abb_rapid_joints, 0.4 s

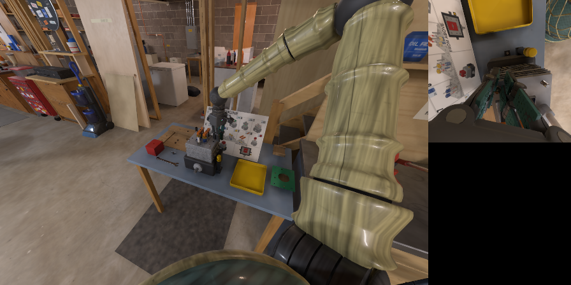R joints 153 37 6 111 -48 -51 11, 666 -413 214, 0 0 -100, -18 98 0, 12. Torso joints 603. Base. Head -32 38. Camera 123 -47 684, 67 -42 -62, -53 -85 0
MoveAbsJ [152.8,36.8,5.9,110.5,-47.7,-51.5,11.4], vmax, fine, tool0;
g_MoveTo 12.3;
Set_torso [602.9];
Set_base [0.0,0.0,0.0];
Set_head [-32.1,38.0];

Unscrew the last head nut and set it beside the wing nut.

MoveAbsJ [149.8,46.3,14.7,108.9,-58.1,-59.8,-35.9], vmax, fine, tool0;
g_MoveTo 8.6;
Set_head [-31.9,37.9];
